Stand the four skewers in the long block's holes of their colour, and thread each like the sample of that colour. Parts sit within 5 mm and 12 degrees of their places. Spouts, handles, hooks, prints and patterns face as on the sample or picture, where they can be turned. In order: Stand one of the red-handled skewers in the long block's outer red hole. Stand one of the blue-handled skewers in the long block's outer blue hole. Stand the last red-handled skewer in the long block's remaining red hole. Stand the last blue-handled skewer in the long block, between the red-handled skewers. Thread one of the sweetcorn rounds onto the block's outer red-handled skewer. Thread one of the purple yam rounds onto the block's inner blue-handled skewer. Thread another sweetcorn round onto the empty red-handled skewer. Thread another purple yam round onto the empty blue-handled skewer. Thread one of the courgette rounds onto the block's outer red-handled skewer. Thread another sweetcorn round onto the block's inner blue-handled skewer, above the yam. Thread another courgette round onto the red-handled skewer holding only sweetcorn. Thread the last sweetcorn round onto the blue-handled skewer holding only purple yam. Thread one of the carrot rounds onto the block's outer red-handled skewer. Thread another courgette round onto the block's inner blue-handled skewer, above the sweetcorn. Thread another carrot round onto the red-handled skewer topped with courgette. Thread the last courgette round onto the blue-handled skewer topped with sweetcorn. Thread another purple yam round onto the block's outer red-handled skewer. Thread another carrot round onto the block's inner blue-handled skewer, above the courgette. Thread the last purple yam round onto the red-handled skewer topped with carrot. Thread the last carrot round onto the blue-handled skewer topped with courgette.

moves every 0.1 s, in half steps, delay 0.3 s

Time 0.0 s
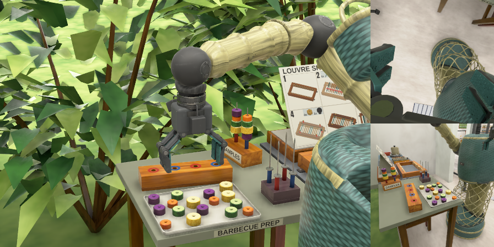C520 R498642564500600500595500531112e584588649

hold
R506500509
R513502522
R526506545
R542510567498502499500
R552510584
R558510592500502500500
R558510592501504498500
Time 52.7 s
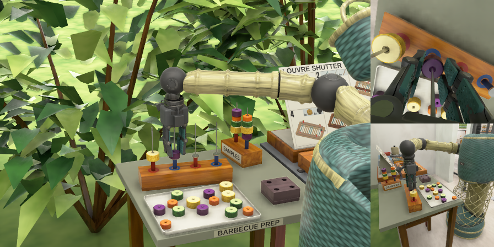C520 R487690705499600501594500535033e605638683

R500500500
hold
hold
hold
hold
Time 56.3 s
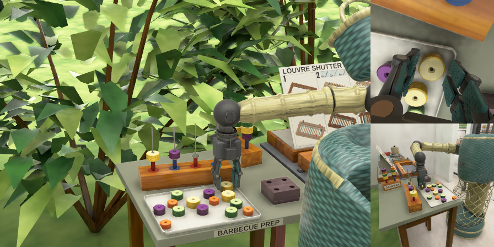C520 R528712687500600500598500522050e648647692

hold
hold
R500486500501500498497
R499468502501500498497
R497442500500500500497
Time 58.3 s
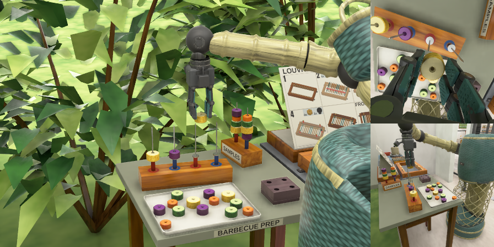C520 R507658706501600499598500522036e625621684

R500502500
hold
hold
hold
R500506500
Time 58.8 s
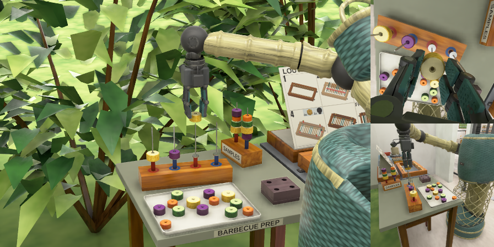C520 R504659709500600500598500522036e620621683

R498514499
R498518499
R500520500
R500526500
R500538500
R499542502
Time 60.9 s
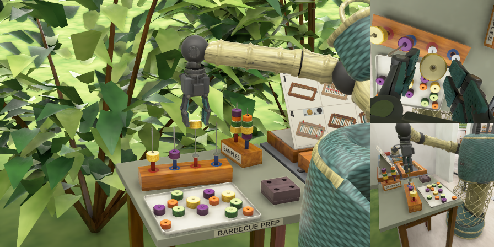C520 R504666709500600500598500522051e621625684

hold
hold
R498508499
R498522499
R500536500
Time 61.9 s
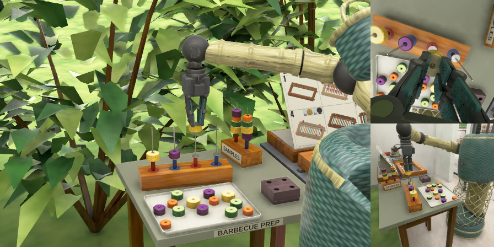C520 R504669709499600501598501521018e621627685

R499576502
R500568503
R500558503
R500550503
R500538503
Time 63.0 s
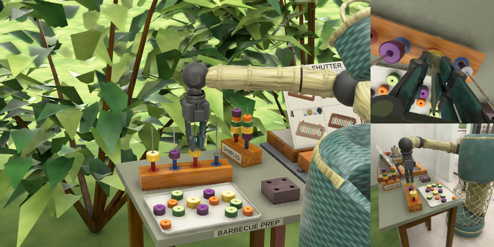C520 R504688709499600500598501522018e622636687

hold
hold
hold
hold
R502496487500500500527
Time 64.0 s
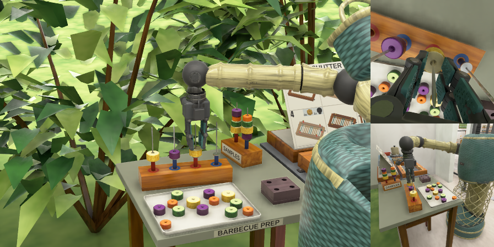C520 R505686706500600500598500521037e624634687

R521554433498468499500
R517560440498468499500
R517564448498470499500
R514562455500474500500
R510546467499484502500
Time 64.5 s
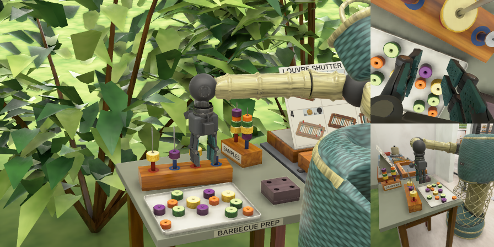C520 R510695686500600500591500542043e631639689

R508530476498492499500
R504514488498496499500
hold
hold
R499508502
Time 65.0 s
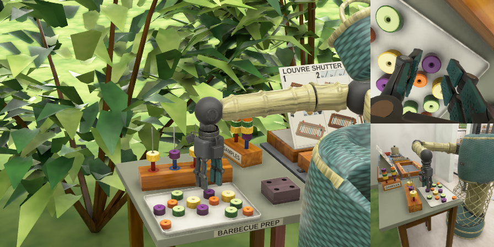C520 R514707676500600500582500557044e633644690

R499518502
R500524500
R500520500
R500512500
hold
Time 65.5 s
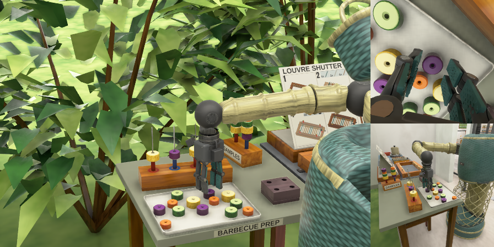C520 R513710676500600500582500557043e633646690

hold
R501500498502500501485
hold
R498500499500500500500
hold
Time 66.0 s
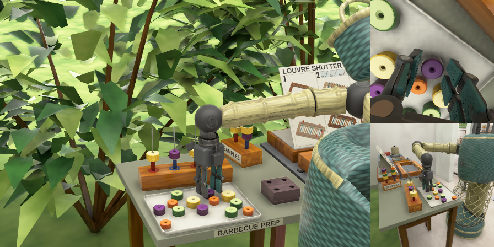C520 R513712676500600500582500557044e633647690

hold
R500500500500500500494
hold
hold
R500484500500500500490e500500500
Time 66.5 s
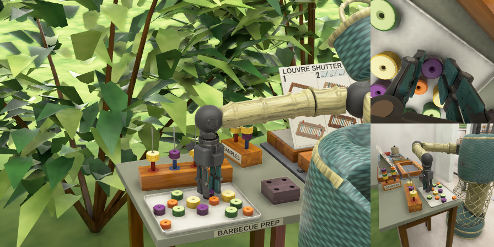C520 R513712676500600500582500557033e633647690

R500466500
R502440504
R503418510500502500500
R504404518500506500500
R505402524500508500500
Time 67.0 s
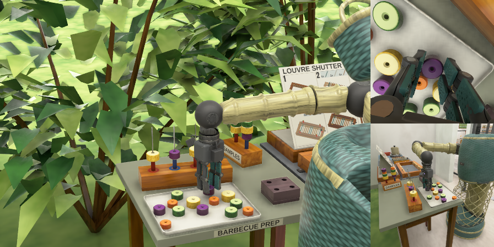C520 R514705677500600500582500557032e633644690

R506400532500508500500e503456492
R507402538500510500500
R509408544501510498500
R510412553501510498500
R513422565500510500500
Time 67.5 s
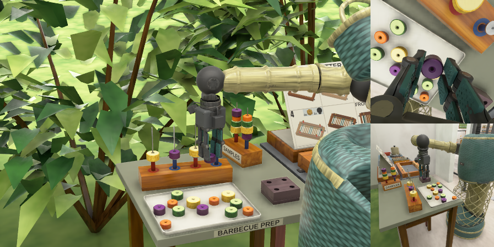C520 R515679684499600500586501551032e635631688

R516434575500508500500
R517458583500506500500
R517478580501506498500
R513496562
R510504540503502500500
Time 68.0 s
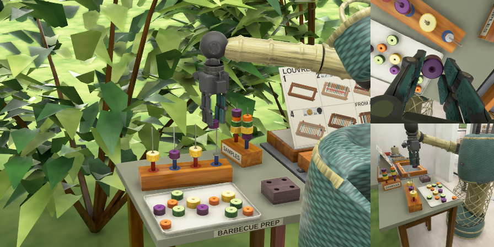C520 R519659703500600499590501544032e637622686

R504506518
R501502506
hold
hold
R501506496
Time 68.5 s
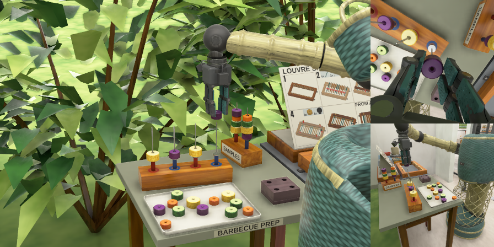C520 R521659713500600500591500542032e637622686

R501512496
R501518498
R500522500e504518505
R498530499
R498538499
R500558500
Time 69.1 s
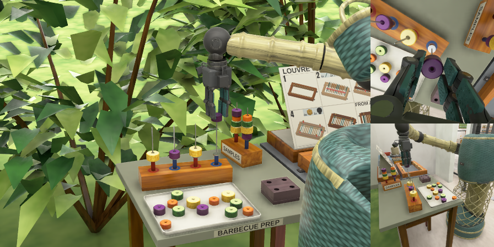C520 R522662712500600500591500542032e638623687

R499574502
R499578502
R500578500
R500576500
R502574501
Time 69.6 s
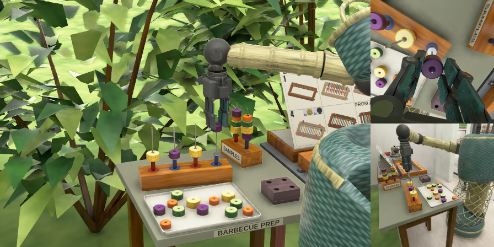C520 R522672712500600501591500542032e638629688

R502564501
R500556500
R500544500
R500534500e502526504
Re503518502
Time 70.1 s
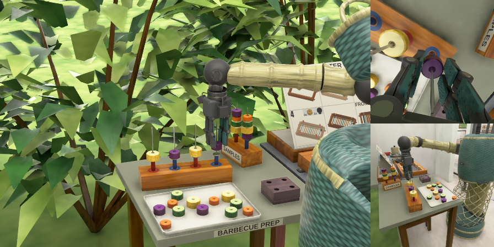C520 R522688712500600500591500542032e640637690

hold
hold
R500514500
R500504500498500499513
R500502500
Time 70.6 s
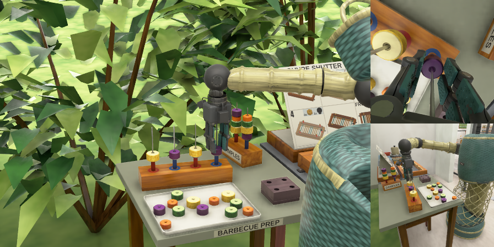C520 R522690712500600501591500542032e640639690

R500500500
hold
hold
hold
R503490490
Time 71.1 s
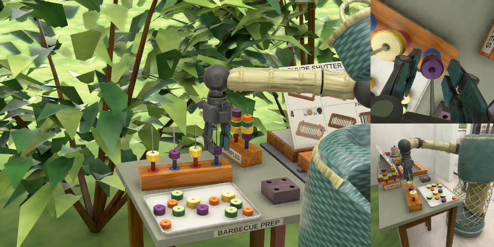C520 R522691712500600500591500542045e640638690

R507478478
R510466457
R508460436500496500500
R494470418500492500500
R479488409499488502500e484494498
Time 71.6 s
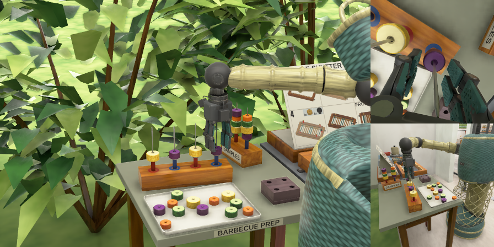C520 R523686707500600500591500542045e642636690

R462510411498486499500e466508499
R453528417498484499500
R445542423498482499500
R443548427499482502500
R442552431499482502500
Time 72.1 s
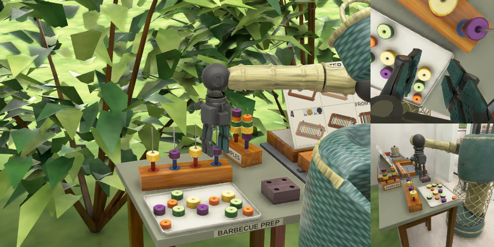C520 R516685684500600500586500552045e636634689

R444550435500482500500
R442550434500482500500
R444548432500482500500
R448544433499486502500e435530486
R456536439499490502500
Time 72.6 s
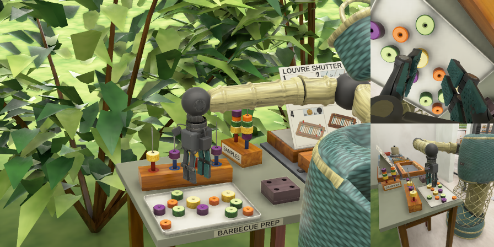C520 R502697667500600500577500564045e622639688

R467524450500492500500
R481512466
R490504483
hold
R502500501499500502500
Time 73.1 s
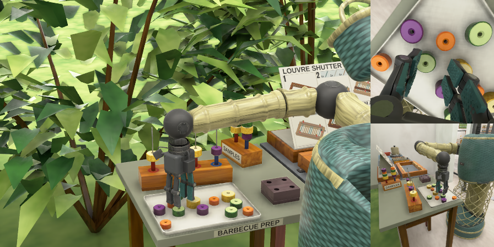C520 R490707652501600500569499572045e606644684

hold
R498500499
R497508498
R498518496
R500528497
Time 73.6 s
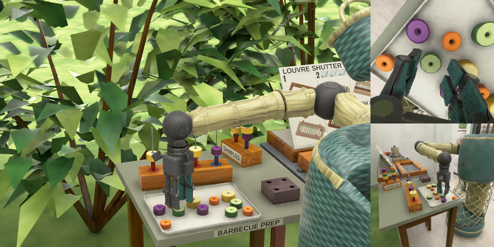C520 R490708650500600500569500572045e605645684

R501530498
R500520500
hold
hold
R501500498500500500485
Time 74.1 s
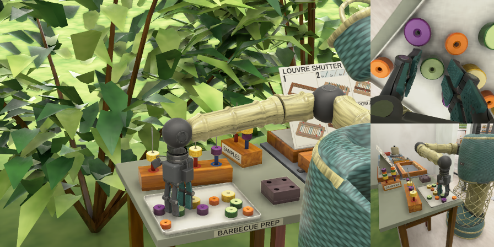C520 R489714650500600500569500572045e605648684

hold
hold
hold
hold
hold
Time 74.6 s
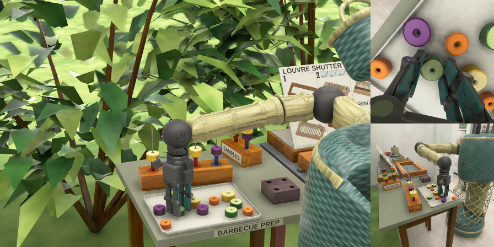C520 R489714650500600500569500572032e605648684

R498484499
R499466502
R494442511502502501500
R490424523500506500500
R486412535500510500500e499464494
R483412542500512500500
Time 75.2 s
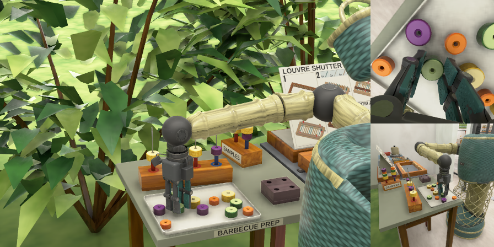C520 R489709650500600500569500572032e605644683

R480414550500514500500
R477414557500516500500
R476418562500516500500
R475424566503518500500
R474430571503518500500
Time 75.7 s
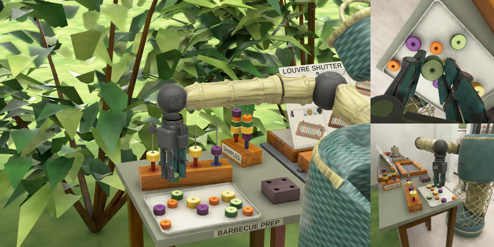C520 R485685662500600499577501564032e603633681

R470436573502518501500
R468444581502516501500
R466454585502516501500
R466470585502514501500
R467484580503510500500
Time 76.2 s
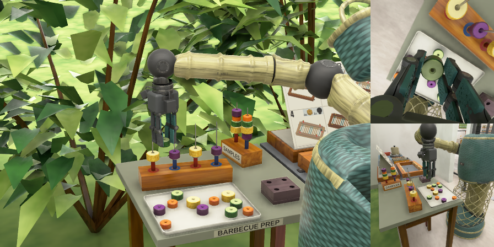C520 R477666681500600500586500551032e595624675

R476498562503506500500
R484506541503504500500
R493506520
hold
R500500500502500501500
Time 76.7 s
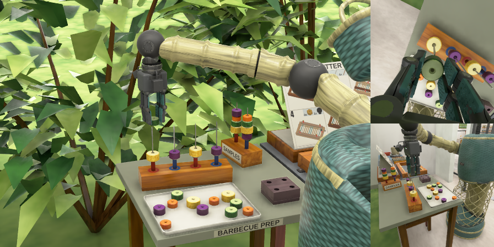C520 R470660701500600499591500542032e583624669

hold
R501502498
R498508496
R498512496
R500516497
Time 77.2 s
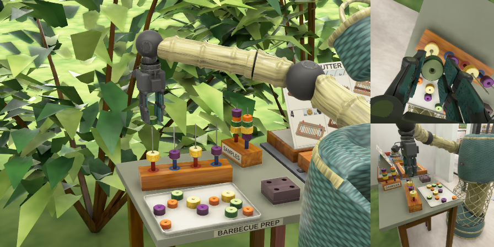C520 R469661702500600500591500542032e583624669

R500518500
R500524500
R498528499
R498526499
R500522500
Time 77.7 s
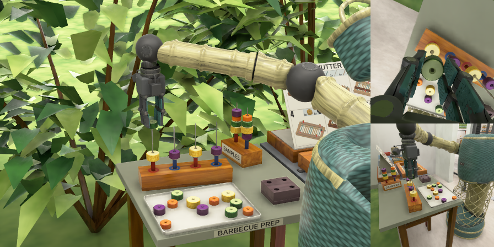C520 R469665702500600500591500542032e584626670

hold
hold
R500502500
hold
R500504500
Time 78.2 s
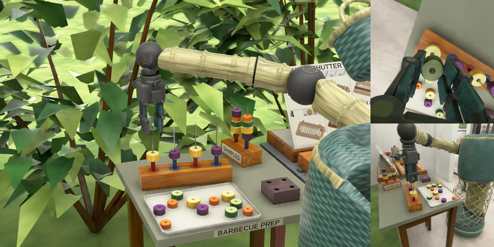C520 R469669702500600500591500542032e584628671

R500516500
R500532500
R500548500
R500558500
R502558501
R500550500
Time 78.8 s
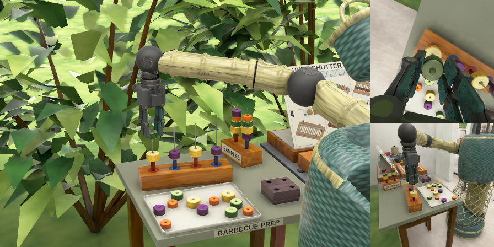C520 R469675702500600500591500542032e585631672

R500538500
R500526500
R500516500
hold
hold
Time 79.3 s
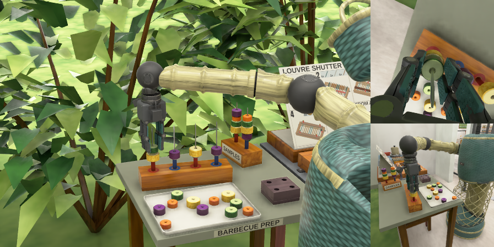C520 R469685702500600500591500542032e586636673

hold
R500504500500500500516
R500502500
R500500500
hold
hold
